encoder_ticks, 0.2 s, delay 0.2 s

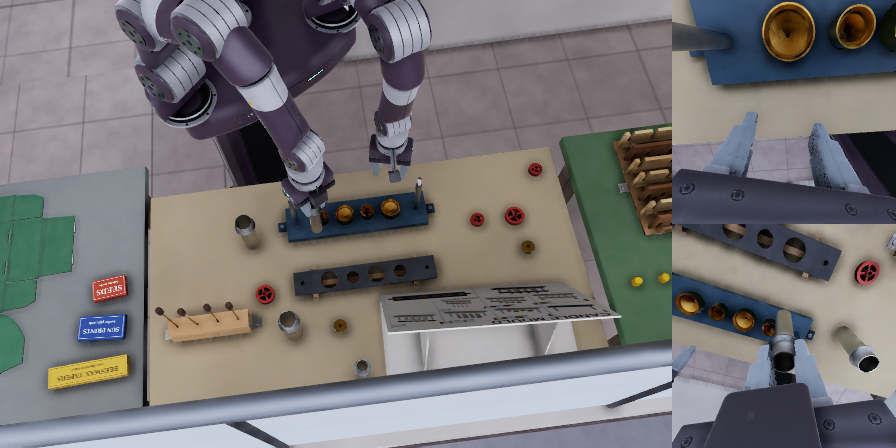R joints -18 9 44 104 -1 24 19, 360 -95 1012, 0 -1 -100, -1 -100 1, 24. L joints -11 50 23 116 -1 -8 147, 335 137 862, 0 0 -100, -70 -71 0, 54. Torso joints 819. Base. Camera 870 -333 2162, -35 20 -91, 59 80 -5
1847,2150,2543,3226,2036,2324,2264,24,1926,2616,2308,3364,2032,1951,3725,54,819,0,0,2048

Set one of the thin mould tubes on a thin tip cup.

1756,2191,2581,3217,2047,2255,2344,0,1926,2616,2308,3363,2032,1951,3725,54,819,0,0,2048
